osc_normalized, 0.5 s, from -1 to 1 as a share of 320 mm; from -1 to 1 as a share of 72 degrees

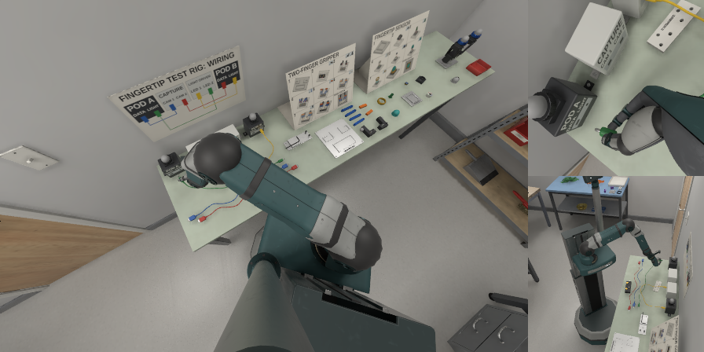R 177 633 82, -27 85 -45, 54 -26 -80, 1, tips 16 35 124, 17 57 126, 7 45 63. Base. Camera -6 189 894, 35 10 -93, 27 -96 0

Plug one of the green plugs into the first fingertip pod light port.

[0.086, 0.083, -0.122, -0.011, 0.088, -0.147, 1.00, -0.001, -0.004, 0.001, -0.002, 0.004, 0.002, 0.000, 0.000, 0.000, 0.000, 0.000, 0.000]
